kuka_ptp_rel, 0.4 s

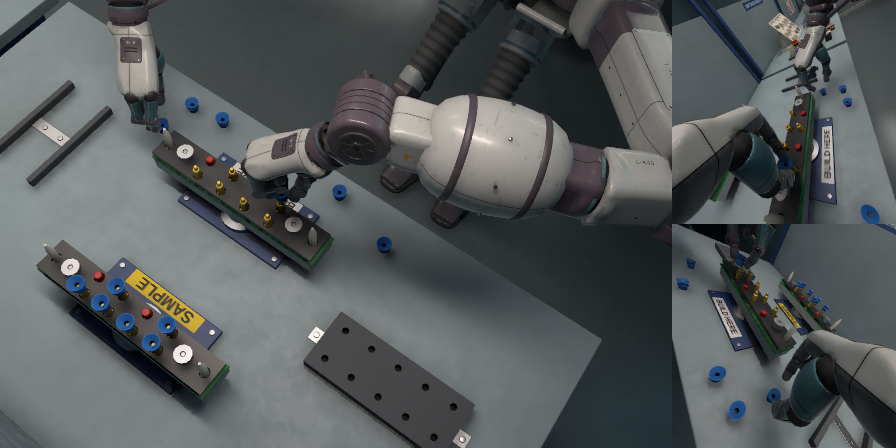R joints 137 69 -95 116 89 -56 11, 711 -264 61, 0 -1 -100, 79 61 0, 21, tips 21 29 153, 22 87 154, 9 54 92. L joints 138 46 -88 110 93 -61 11, 726 50 136, 2 1 -100, -58 82 0, 7, tips 22 -39 152, 23 -78 154, 9 -55 79. Torso joints 268. Base. Camera 1088 428 1058, -36 -27 -89, -63 78 2

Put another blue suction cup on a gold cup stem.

R: PTP_REL {A1 -2.73, A2 0.10, A3 -0.47, A4 0.29, A5 -2.52, A6 2.28, A7 0.50}
R: GRIP(18.8)
R: SET_thumb({thumb_x 0.4, thumb_y 3.5, thumb_z -0.1})
R: SET_index({index_x 0.0, index_y -1.4, index_z 0.5})
L: PTP_REL {A1 -0.96, A2 -0.06, A3 -0.22, A4 0.08, A5 -1.00, A6 0.67, A7 0.09}
L: GRIP(0.0)
